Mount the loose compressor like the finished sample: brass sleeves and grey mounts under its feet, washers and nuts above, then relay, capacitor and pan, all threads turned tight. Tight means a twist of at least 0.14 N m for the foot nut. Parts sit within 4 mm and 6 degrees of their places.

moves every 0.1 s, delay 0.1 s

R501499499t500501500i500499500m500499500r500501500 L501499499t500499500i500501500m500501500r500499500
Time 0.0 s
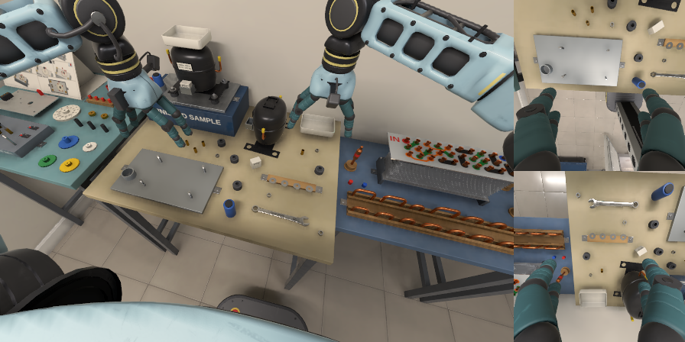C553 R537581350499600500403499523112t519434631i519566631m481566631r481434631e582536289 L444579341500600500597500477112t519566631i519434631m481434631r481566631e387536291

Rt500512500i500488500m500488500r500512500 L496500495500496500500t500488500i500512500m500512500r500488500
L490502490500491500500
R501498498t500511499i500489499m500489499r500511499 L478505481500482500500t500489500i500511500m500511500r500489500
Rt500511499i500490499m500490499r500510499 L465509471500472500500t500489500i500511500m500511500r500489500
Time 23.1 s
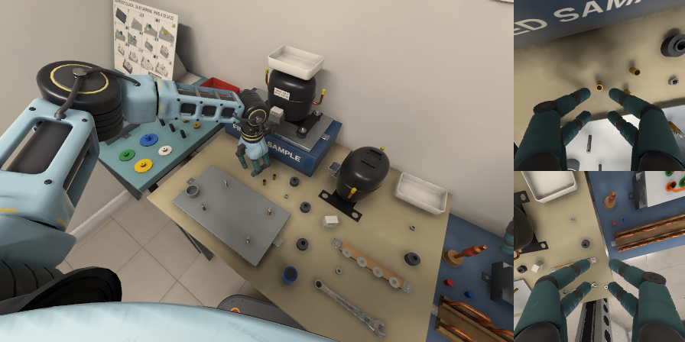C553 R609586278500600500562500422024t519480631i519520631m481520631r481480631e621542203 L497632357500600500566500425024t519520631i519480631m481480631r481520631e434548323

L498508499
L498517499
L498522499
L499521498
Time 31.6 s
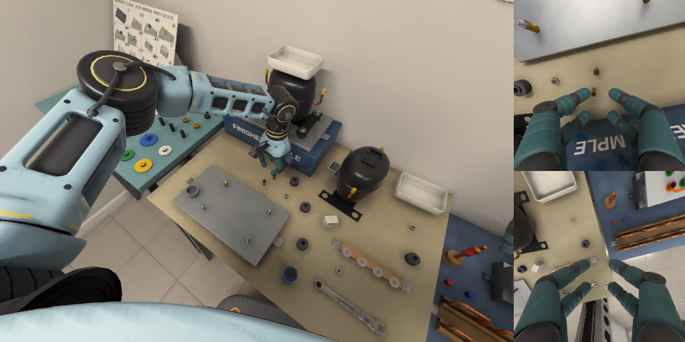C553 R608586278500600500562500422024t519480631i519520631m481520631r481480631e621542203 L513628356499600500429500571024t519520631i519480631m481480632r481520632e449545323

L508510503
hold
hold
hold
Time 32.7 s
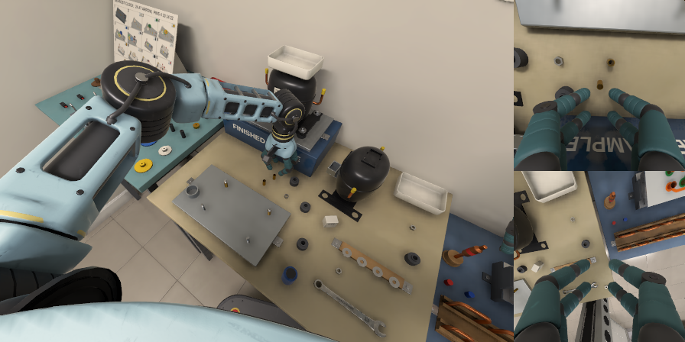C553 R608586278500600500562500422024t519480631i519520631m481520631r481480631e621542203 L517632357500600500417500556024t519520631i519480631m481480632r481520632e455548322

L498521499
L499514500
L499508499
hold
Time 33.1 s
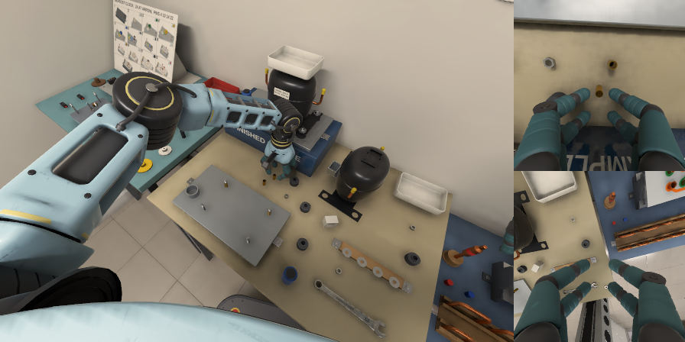C553 R608586278500600500562500422024t519480631i519520631m481520631r481480631e621542203 L516638357500600500417500556024t519520631i519480631m481480632r481520632e456552322

hold
hold
Lt500496500i500504500m500506499r500494499
hold
Lt500496500i500504500r500494499
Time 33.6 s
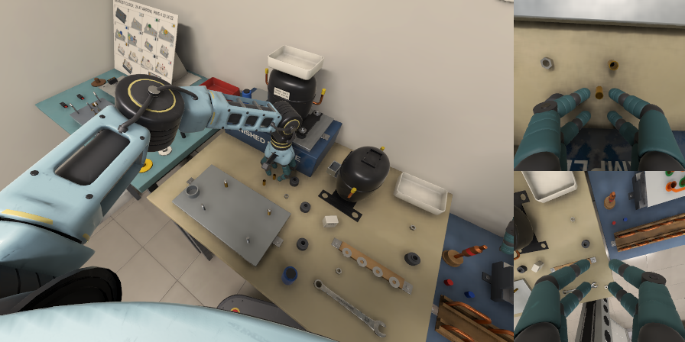C553 R608586278500600500562500422024t519480631i519520631m481520631r481480631e621542203 L516639358500600500417500556022t519519631i519481631m481481631r481519631e456553322

Lt500496500i500504500m500505500r500495500
Lt500496500i500504500m500504500r500496500
Lt500496500i500504500m500504500r500496500
Lt500496500i500504500m500504500r500496500
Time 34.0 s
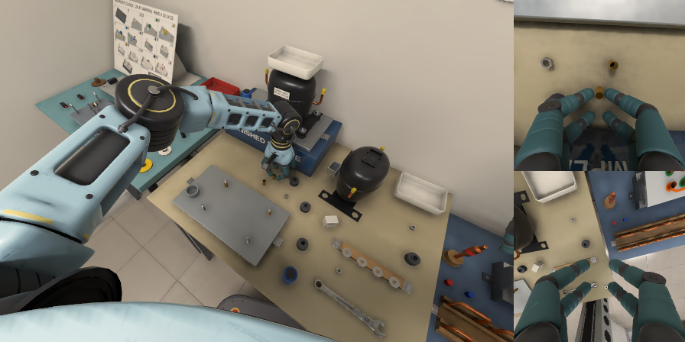C553 R608586278500600500562500422024t519480631i519520631m481520631r481480631e621542203 L516639358500600500417500556012t519514631i519486631m481487631r481512631e456553322

Lt500495500i500504500m500504500r500496500
Lt500501500i500499500m500504500r500496500
Lt500501500m500504500r500496500
Lm500504500r500496500
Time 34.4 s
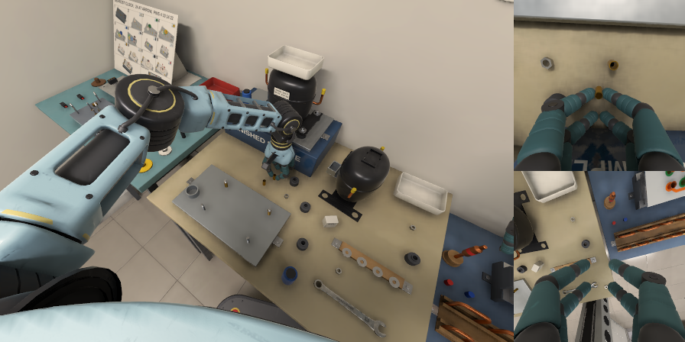C553 R608586278500600500562500422024t519480631i519520631m481520631r481480631e621542203 L516639358500600500417500556008t519511631i519487631m481491631r481508631e456553322

Lt500495498i500506498m500503498r500497498
Lt500492497i500511496m500508496r500492496
Li500511496r500492495
Lm500508496
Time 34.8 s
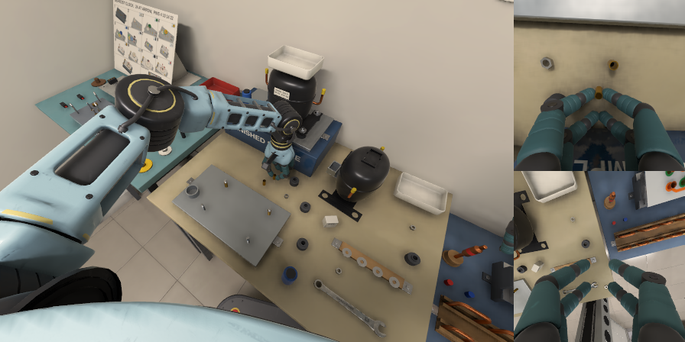C553 R608586278500600500562500422024t519480631i519520631m481520631r481480631e621542203 L516639358500600500417500556006t519510631i519488631m481493631r481506631e456553322

hold
L498498499
L498489498
Re501501501 L497480494500501500500e494483501
L492473478500508500500
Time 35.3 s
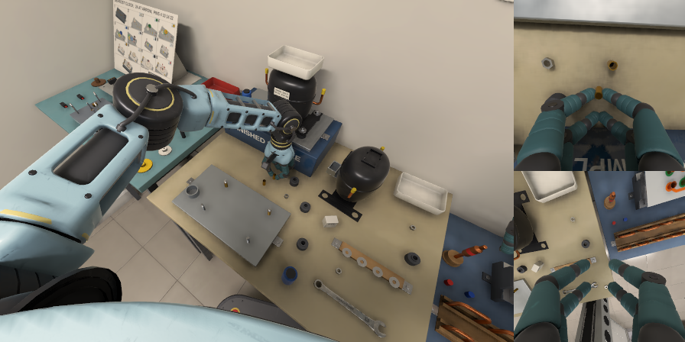C553 R608586278500600500562500422024t519480631i519520631m481520631r481480631e621542203 L516638357500600500417500556006t519510631i519488631m481494630r481506630e456552322

L487473460500516500500
L481478445500522500500
L478483436499526500500
L477487431499528500500
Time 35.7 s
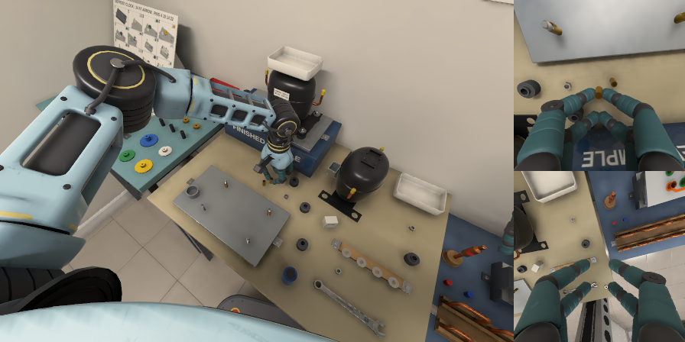C553 R608586278500600500562500422024t519480631i519520631m481520631r481480631e621543203 L513631346500600501428499569006t519510631i519488631m481494630r481506630e448543323

L477489429499529500500
L477490428499529500500
L476490428499529501500
L476490429498529501500e487483494
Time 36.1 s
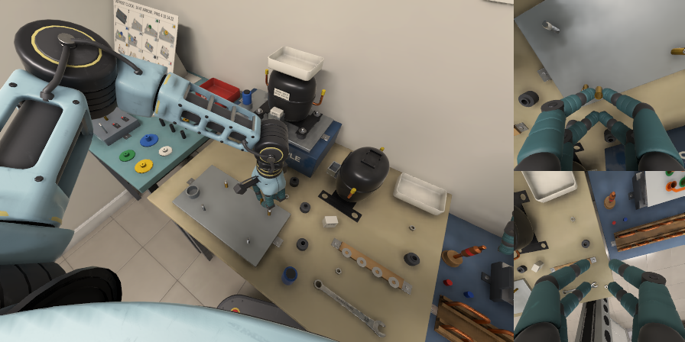C553 R608586278500600500562500422024t519480631i519520631m481520631r481480631e621543203 L507628327501600501449499586006t519510631i519488631m481494630r481506630e439536322

L477492432498528501500e493483494
L481499445499523501500e497491497
L486505460499516500500e501498499
L492507477499509500500
